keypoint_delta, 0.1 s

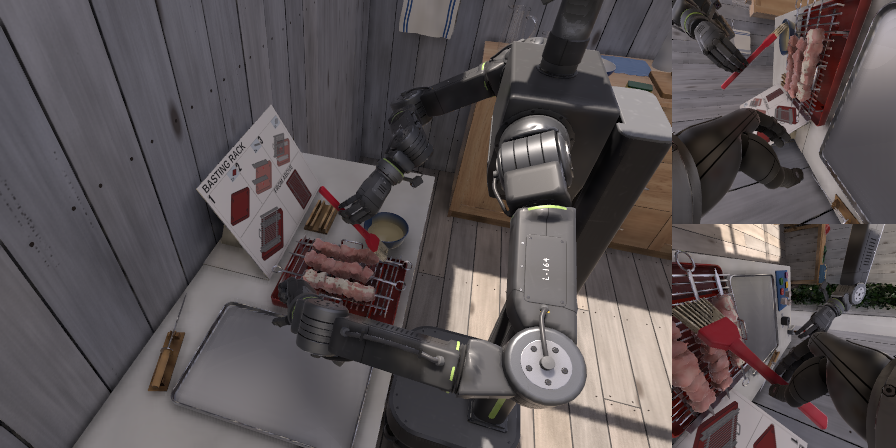R 39 634 716, -69 71 16, -19 5 -98, 13, tips 12 24 104, 17 50 105, 3 50 105, -11 49 102, -23 46 92. L -93 671 485, -67 71 21, -30 0 -95, 38, tips 13 -14 105, 20 -65 105, 6 -65 105, -8 -34 55, -18 -33 50. Base. Camera 858, 1 68 74, 100 -1 0

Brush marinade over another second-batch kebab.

R494501465500501497503500522t500517495i500491497m500496498r500498499l500500500 L500500500501500505499500496t500499500i500500500m500499500r500500500l500500499 B500500500
